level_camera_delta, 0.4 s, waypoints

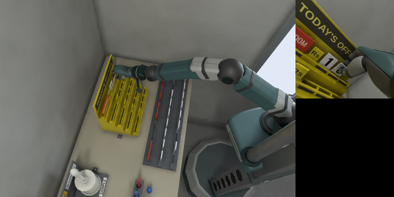R -145 1045 678, -46 86 20, -82 -50 28, 0, tips 14 37 124, 16 54 126, 6 45 63. Base. Camera 1245, 2 88 47, 100 -3 0

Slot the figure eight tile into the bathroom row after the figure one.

R497506499501500502500t501499500i500501500m500500501 B500500500
